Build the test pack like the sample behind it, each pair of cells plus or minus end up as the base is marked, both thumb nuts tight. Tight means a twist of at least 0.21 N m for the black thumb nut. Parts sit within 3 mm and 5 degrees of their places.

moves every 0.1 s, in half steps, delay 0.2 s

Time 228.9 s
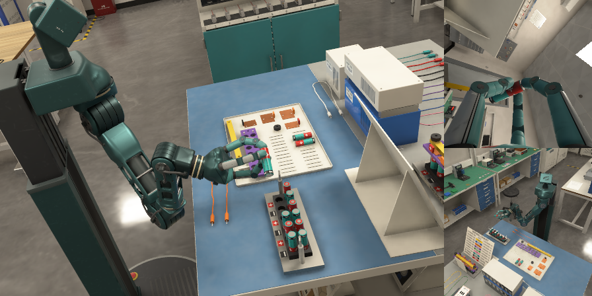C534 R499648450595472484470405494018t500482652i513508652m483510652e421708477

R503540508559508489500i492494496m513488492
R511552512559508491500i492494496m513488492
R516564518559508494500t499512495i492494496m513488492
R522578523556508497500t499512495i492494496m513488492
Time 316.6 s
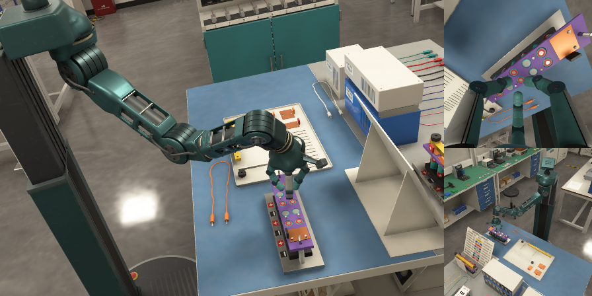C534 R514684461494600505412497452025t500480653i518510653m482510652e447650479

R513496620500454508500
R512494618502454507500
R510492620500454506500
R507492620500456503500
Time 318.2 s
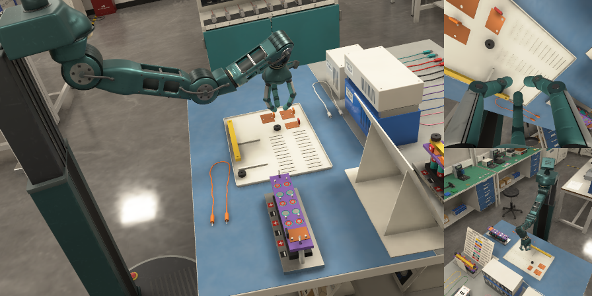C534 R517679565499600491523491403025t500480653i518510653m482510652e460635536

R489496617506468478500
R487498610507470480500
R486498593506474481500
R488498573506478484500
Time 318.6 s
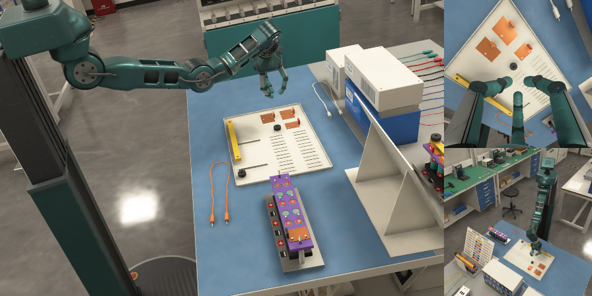C534 R516679590515599496544489411025t500480653i518510653m482510652e457632548

R491498551505484488500
R493498534504490493500
R497498516
R499498504
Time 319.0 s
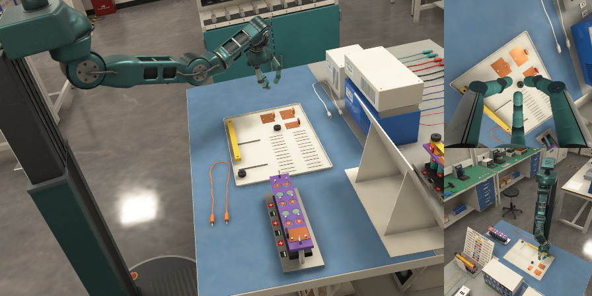C534 R513678604525597502555487418025t500480653i518510653m482510652e454631554

R500498500500500500500
hold
R500502500
R500510500e500508500
R500524500e500524500
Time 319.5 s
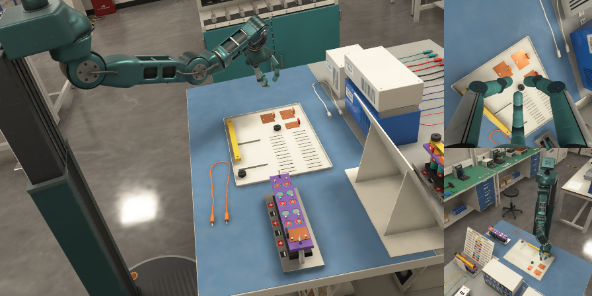C534 R513678605526597503556487418025t500480653i518510653m482510652e454631554

R501540499e500538500
R501552499e500546500
R500552500e499546499
R499546499e500542500
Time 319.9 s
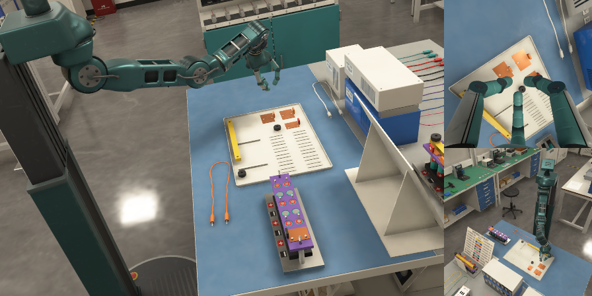C534 R513684605526597503556487418025t500480653i518510653m482510652e454638554

R500538500e500538500
R500536500e500540500
R500538500e500542500
R500538500e500542500
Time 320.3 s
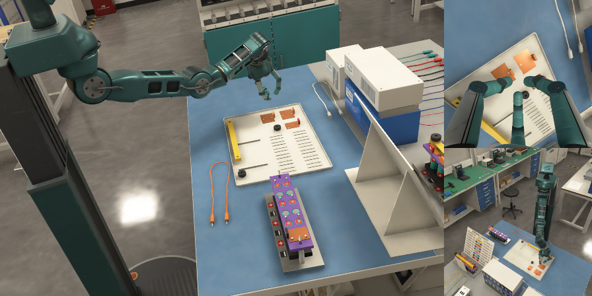C534 R513694605526597503556487418025t500480653i518510653m482510652e453647554

R500528500e501536501
R500512500
hold
hold
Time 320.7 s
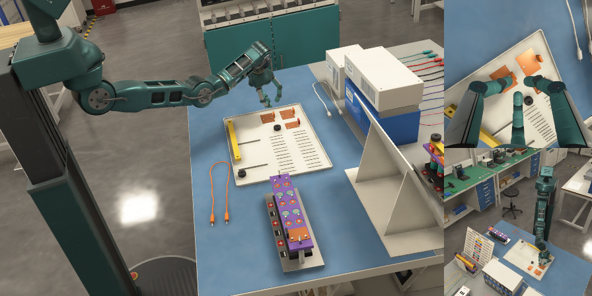C534 R513701605526597503556487418025t500480653i518510653m482510652e454654554

hold
hold
R500512500
R500522500
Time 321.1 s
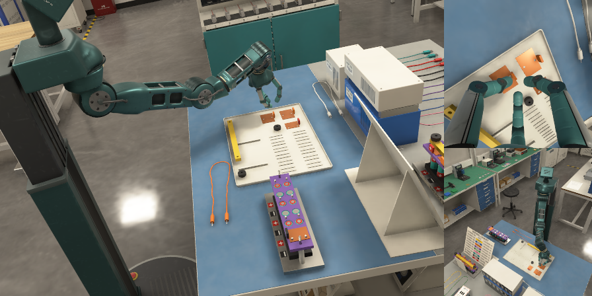C534 R513701605526597503556487418025t500480653i518510653m482510652e454653554

R499526499
R500522500
R500514500
hold
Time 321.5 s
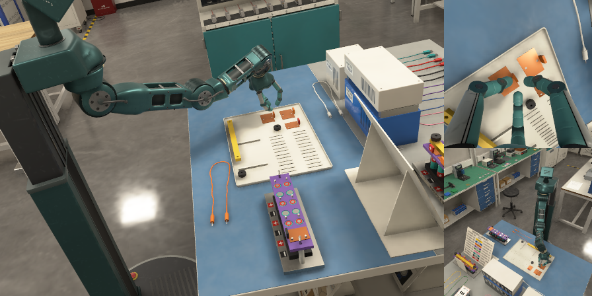C534 R513705605526597503556487418025t500480653i518510653m482510652e453655554

hold
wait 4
R500512500
R500522500500498500500
R500528500
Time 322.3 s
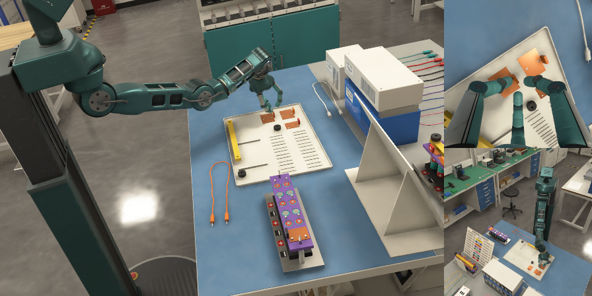C534 R513706605526597503556487418025t500480653i518510653m482510652e453655554

R499526501
R499528501
R500526500
R500516500
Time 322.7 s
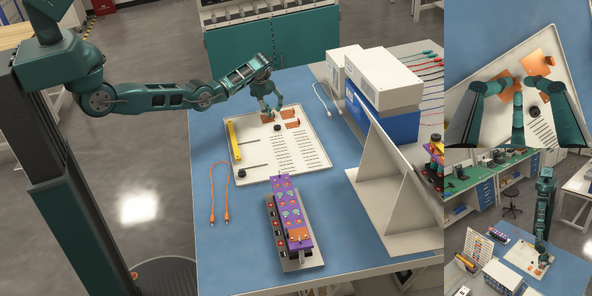C534 R513712605526597503557487419025t500480653i518510653m482510652e453655554

hold
Rt500503500i497499500m502499500
Rt500505500i496497500m504498500
Rt500505500
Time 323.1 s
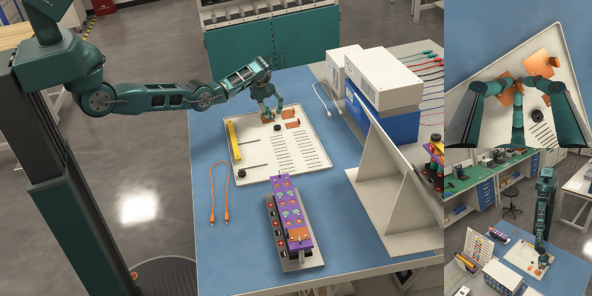C534 R513714606526597503557487419024t500481652i518510653m482510652e453656554

Rt500505500i495497500m504498500
Rt500504500i495497500m504498500
Rt500505500i495497500m504498500
Rt500499500i499500499m504498500
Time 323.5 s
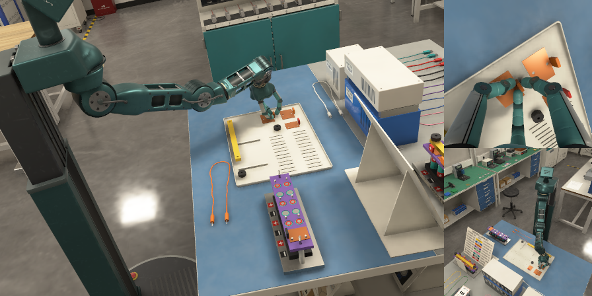C534 R513714606526597503557487419012t500487652i513507653m487507652e453656554

R501502499m502499500
Rt500505498i491495496m505497497
Rt500511495i485491492m510494493
Rt500514494i481489489m514492491
Rm514492491
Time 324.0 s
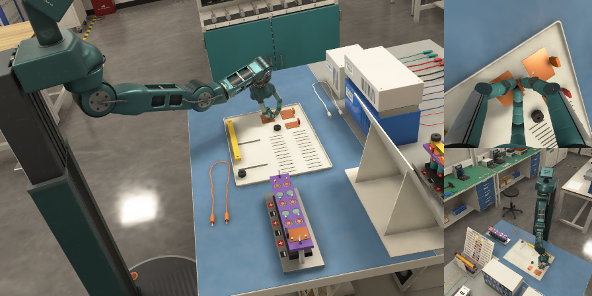C534 R513714605526597503557487419007t500490652i512507653m490506652e453656554

Rt500509495i481489488m514492491
Rt500506497i483491491m512493493
Rt500504497i486492492m509495494
R501498501
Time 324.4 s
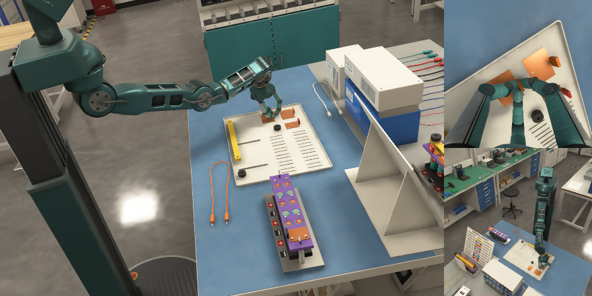C534 R513715605525597503557487419004t500493651i512507653m491505651e453656554

R501486501i485492492
R503470500499498499500m509495495
R511458494498492493500
R525454485496486486500
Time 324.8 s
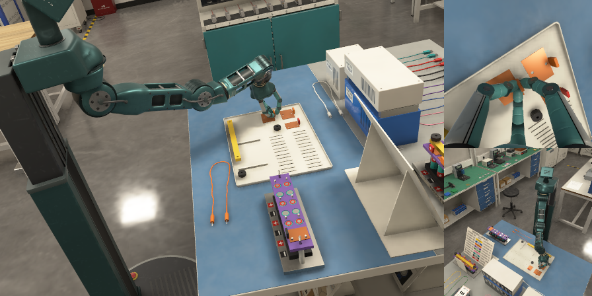C534 R513712605526597503558487419004t500493650i512507653m491505651e453655554

R540460471495476476500i485491491
R555466463493468469500t500507497i483490490m511495494
R561472456490462467500t500508496i481490488m512494492
R564472453488462465500i481489488m513493492
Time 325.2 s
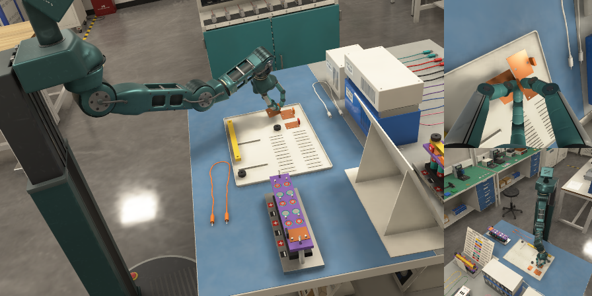C534 R521703600540591505567474430004t500493650i512507653m492505651e454656552

R560472452487460467500m513493492
R557474449486460468500m513493492
R554472449484460470500m511495493
R550474448486460471500
